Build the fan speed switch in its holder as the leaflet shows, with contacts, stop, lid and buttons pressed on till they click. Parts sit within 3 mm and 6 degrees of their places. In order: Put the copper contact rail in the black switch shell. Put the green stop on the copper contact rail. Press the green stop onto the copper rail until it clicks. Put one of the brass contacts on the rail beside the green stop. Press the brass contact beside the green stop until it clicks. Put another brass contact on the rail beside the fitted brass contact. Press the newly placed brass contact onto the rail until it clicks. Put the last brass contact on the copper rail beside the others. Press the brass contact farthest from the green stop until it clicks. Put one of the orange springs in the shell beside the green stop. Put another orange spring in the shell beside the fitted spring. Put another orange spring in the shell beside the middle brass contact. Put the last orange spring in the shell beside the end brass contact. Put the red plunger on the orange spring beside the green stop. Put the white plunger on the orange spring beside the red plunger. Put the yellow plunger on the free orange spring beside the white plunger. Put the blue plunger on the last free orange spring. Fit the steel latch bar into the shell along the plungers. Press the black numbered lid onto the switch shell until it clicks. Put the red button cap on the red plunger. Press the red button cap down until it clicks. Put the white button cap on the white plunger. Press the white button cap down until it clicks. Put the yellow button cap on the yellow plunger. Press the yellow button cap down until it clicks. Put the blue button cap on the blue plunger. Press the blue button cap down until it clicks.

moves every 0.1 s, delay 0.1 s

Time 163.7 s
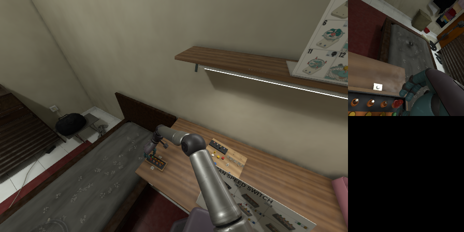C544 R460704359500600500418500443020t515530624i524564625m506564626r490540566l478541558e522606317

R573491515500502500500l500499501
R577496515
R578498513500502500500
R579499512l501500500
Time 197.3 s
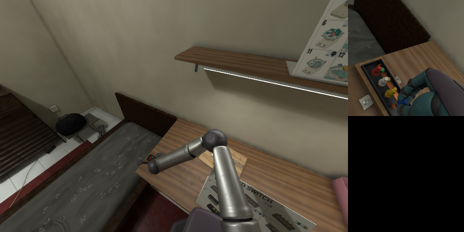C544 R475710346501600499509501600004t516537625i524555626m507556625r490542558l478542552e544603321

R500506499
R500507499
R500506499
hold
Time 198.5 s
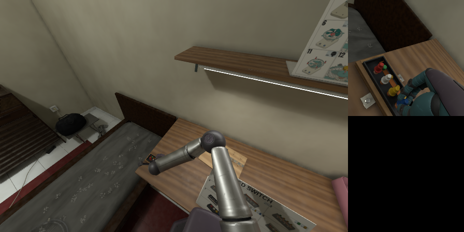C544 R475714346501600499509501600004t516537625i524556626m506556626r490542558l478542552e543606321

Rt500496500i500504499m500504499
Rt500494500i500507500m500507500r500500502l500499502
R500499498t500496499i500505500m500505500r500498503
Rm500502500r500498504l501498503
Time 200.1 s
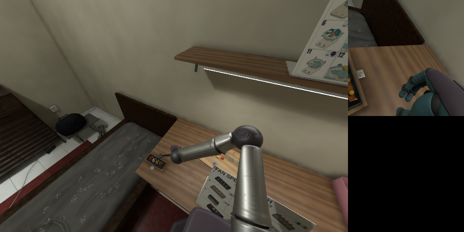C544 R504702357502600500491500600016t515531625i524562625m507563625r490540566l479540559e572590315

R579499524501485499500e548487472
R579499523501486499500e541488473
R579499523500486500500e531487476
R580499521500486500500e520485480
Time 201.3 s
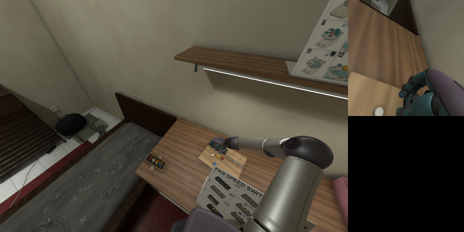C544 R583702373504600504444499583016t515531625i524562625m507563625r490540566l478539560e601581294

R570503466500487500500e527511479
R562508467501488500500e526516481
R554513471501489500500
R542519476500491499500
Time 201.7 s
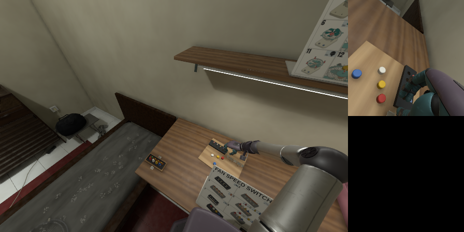C544 R607703363504600505432499573016t515531625i524562625m507563625r490540566l478539560e610584287

R530522483500492499500
R518522489500494500500
R510519494500496500500
R504513497
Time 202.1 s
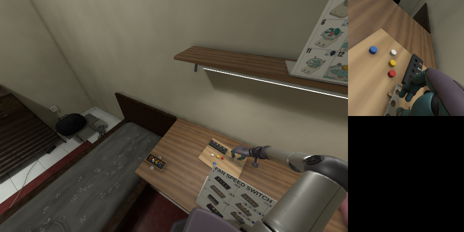C544 R619710356504600506425499566016t515531625i524562625m507563625r490540566l478539560e616593285

hold
hold
hold
hold
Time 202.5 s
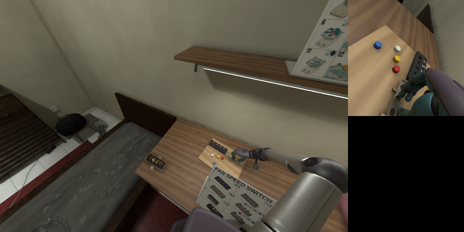C544 R620713356504600505424500565016t515531625i524562625m507563625r490540566l478539560e617595285

hold
hold
hold
R499499500
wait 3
Ri500501500
Rt500491502i500513502m500505501r500500502
Rt499469501i500537498m500525501r499501514l501499507
Rt499449493i499550491m499543496r497527543l499509532
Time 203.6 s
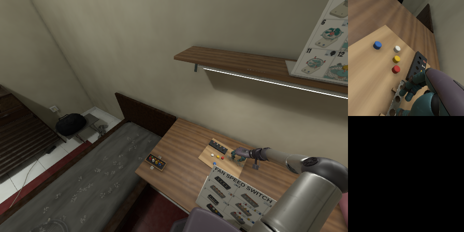C544 R620713356504600505424500565027t515526626i524570627m507566626r490540567l478539560e617595285

Rt499447483i498549483m498553486r494569543l494546544
Rt498464483i497529486m497542484r499582523l490582517
Rt498481487i498517489m498523488r501559498l491575490
Rt502493494m499510493l496541479
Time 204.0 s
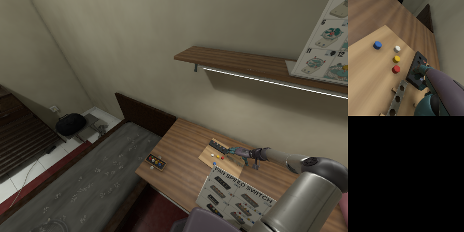C544 R620713356504600505424500565096t513468611i522624611m504624613r486613614l471601602e617595285

Rt503497496r500512493l500511489
R500500499t502503503i500495504m500496504r500501501l503498502
R500502498t500504504m500496504l502498503
R499505498500499500500i500495504m500495504
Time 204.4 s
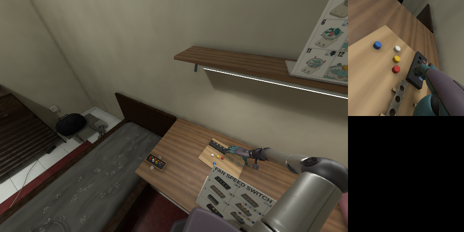C544 R620713356504600505424500565096t515466609i521627610m504627611r488627608l470622587e617595285

R499506497t500502501i499500500m500499500l500499502
R499506497t500504502i500499501m500499501
R500506497t500501501i499500500
R500507497t500502501i500498501m500499501
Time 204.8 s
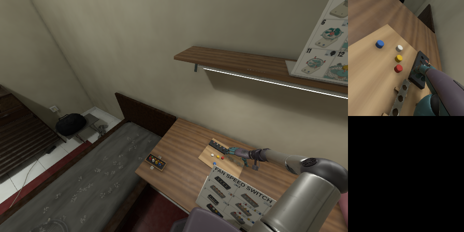C544 R619715356504600505423500564096t515470612i521624612m504625613r488625610l471620589e617597285

R500507498500500499500t500499500i500499500
R500507498t500501501i500499501
R500506498t500504502i500498501m500498500
R499507498t500504502m500498501
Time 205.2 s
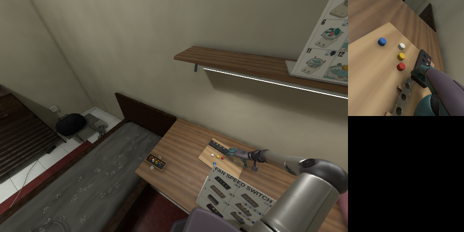C544 R620718355505600505424500564096t515471613i521622613m504623614r488625610l471620589e618598285

R499507499t500499499i500501500m500501500
R499507499
R500505499
hold
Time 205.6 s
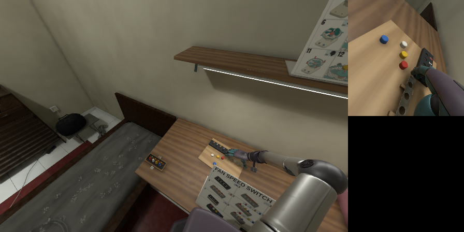C544 R619720355505600505424500564096t515471613i521623613m504624614r488625610l471620589e618600286

R500501499
hold
Rm500499500
hold
Rt500502502i500497502m500496503r500497502l501498502
R498499499t500502502m500498501
R498499500t500507504i500494503m500497501r500494505l501495505
Rt500513506i500492504m500494502r500494504l501495505
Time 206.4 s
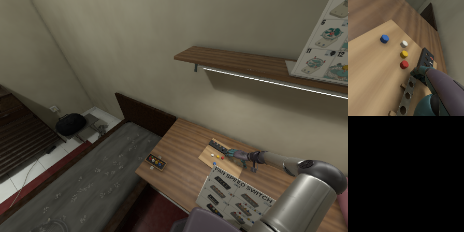C544 R619720355504600506423500564096t515472614i521621614m504624614r488623611l471619591e618601286

Rt501516507i500491504m500494502
Rt501515506i500491504
R499499499i500489504m500496501r500498501l500499501
R499498499t500514505i499488505m500495502r500498502l500498501
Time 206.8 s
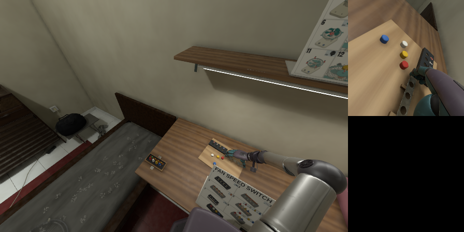C544 R619720355505600505424500564096t515478617i521619616m504619616r488617615l472614595e618600286

R499495499m500494503l500498502
R499487499t500515505i499487506r499498502
R499478500m500494503l500498501
R495467502501499500500
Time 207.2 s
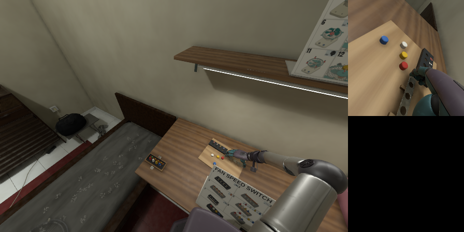C544 R619719355505600505423500564096t515479618i521618616m504618617r488615617l472612597e618599286

R488459506
R473459514500498500500
R459464522e475471514
R447477529499498500500e472480522
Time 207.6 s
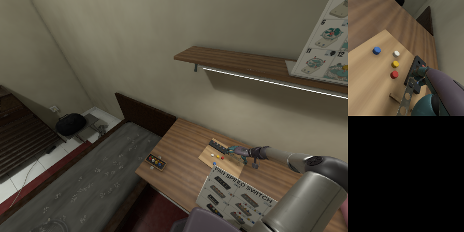C544 R614706358505600506423500563096t515478618i521617617m504617618r487614618l472610598e613587286

R442487531500498500500e472489525
R438495529e474495525
R436498525501498500500e474497524
R433499519500498500500
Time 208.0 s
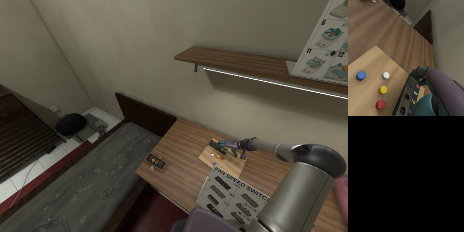C544 R598702367505600506421500562096t515478618i521617617m504617618r487614618l472610598e606585292

R432499515500498500500
R431499510500498500500
R431499506501498500500
R431499501501498500500
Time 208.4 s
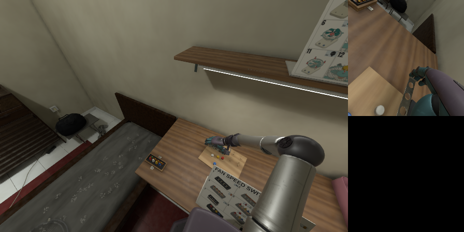C544 R575702373505600505420500560096t515478618i521617617m504617618r487614618l472610598e597583299

R431498498501498501500
R431498494500498501500
R431499490500497501500
R432499486
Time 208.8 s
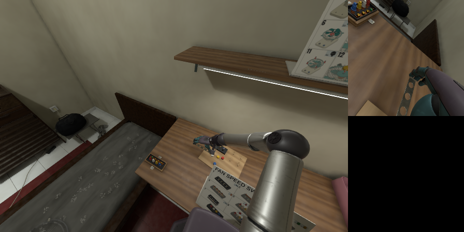C544 R550702373504600506419500558096t515478618i521617617m504617618r487614618l472610598e588581304

R432499484500498500500
R433498482500498500500
R433498480
R433499479501498500500
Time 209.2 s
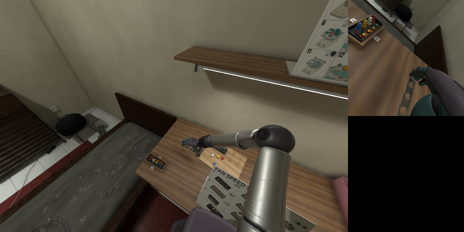C544 R530702369504600506417500556096t515478618i521617617m504617618r487614618l472610598e581580307

R434499478501498500500
R434499478500497500500t499516505i500487505m501496501r500499500
R434499479
R433499479500498500500
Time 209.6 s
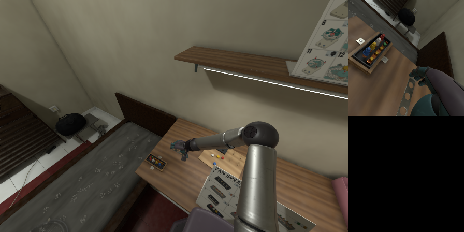C544 R508702362504600506416500554096t515478618i521617617m504617618r487613618l472610598e571580310

R433499479501498500500
R434499480501498500500
R435499482500498500500e449502503
R440501486500498501500t501516505m499496501e449504501
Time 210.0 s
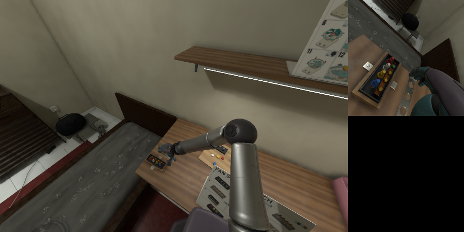C544 R486702355504600506415500552096t514478618i521617617m505617618r487613618l472610598e555580313

R448505491e453507501
R463512494e466515504
R476519497501499500500e481522508
R489520498e494524510
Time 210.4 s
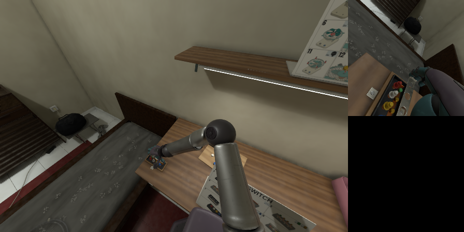C544 R468703352503600506414500551096t515479618i521617617m504618618r487613618l472610598e540581313

R495517499e500520509
Re502513506
hold
hold
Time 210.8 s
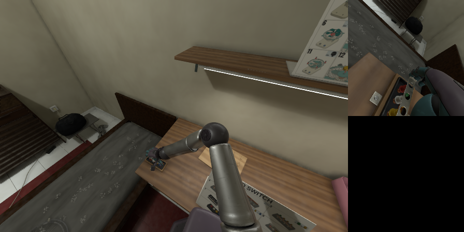C544 R465710352504600507414500550096t515479618i521617617m504618618r487613618l472610598e539589316

hold
hold
Rt502516505i499486505m500496501
hold
hold
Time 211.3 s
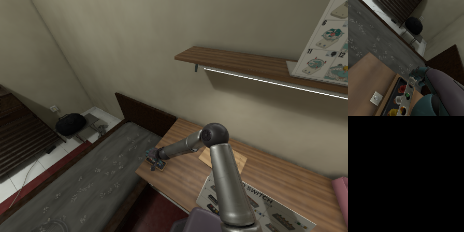C544 R465710352504600507414500550096t515479618i521617617m504618618r487613618l472610598e539589316

hold
hold
R501500498t499516505
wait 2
R501499498
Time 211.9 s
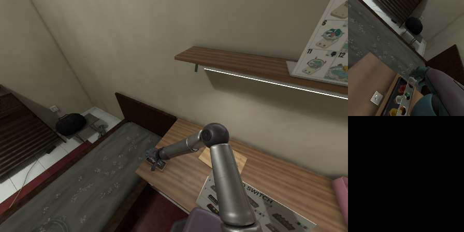C544 R465710352504600507414500550096t516479618i521617617m504618618r487613618l472610598e540589316

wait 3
R500500498501500499500
R500503497504500497500
R500505496507500496500
R499507496507500496500
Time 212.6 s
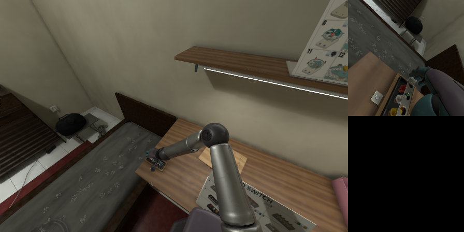C544 R465710352505599509414500550096t516479618i521617617m504618618r487613618l472610598e539590317

R499506497506500497500t499515505m501496501e501512504
R500505499504500498500
hold
R501502500
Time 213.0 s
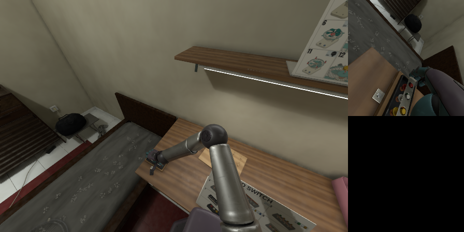C544 R465713351509598515414500550096t515478618i521617617m505617618r487613618l472610598e540593318

hold
R501501500
R502500500499500501500
R502501500496500502500
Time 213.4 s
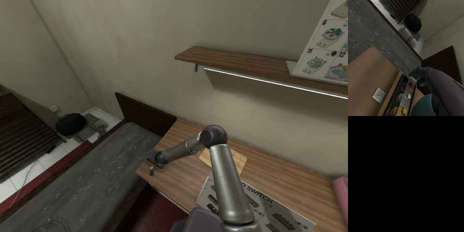C544 R465713352509598516414500550096t515478618i521617617m505617618r487613618l472610598e540593318

R501501500493500504500
R501500500494500504500
hold
hold
